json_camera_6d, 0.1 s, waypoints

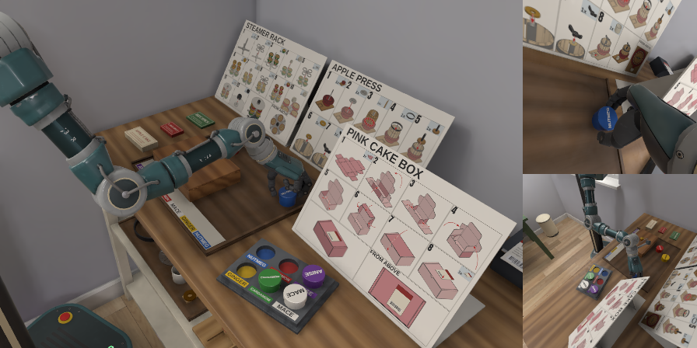R 68 46 1215, 0 80 59, 100 -4 5, 53, tips 15 13 124, 23 80 125, 6 81 126, -10 40 66, -21 39 59. Base. Camera 812, 1 -80 -60
{"arm": {"position": [0.068, 0.046, 1.215], "rotation": [-0.059, -0.592, 0.804, 0.998, -0.036, 0.046], "gripper": 0.053, "thumb": [0.015, 0.013, 0.124], "index": [0.023, 0.080, 0.125], "middle": [0.006, 0.081, 0.126], "ring": [-0.010, 0.040, 0.066], "little": [-0.021, 0.039, 0.059]}, "base": [0.000, 0.000, 0.000]}

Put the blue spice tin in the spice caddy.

{"arm": {"position": [0.068, 0.046, 1.215], "rotation": [-0.059, -0.592, 0.804, 0.998, -0.035, 0.047], "gripper": 0.044, "thumb": [0.015, 0.017, 0.124], "index": [0.023, 0.075, 0.125], "middle": [0.006, 0.075, 0.126], "ring": [-0.010, 0.040, 0.066], "little": [-0.021, 0.039, 0.059]}, "base": [-0.001, 0.000, 0.000]}
